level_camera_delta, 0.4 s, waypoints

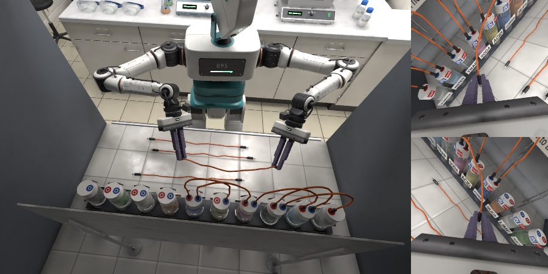R -91 757 407, 16 70 -70, -79 -33 -51, 11. L 289 760 371, -28 71 -65, -68 33 65, 11. Base. Camera 907, 1 83 55, 100 -1 0

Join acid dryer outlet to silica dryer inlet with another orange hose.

R461456427465532470489 L382456435470468536489 B500500500
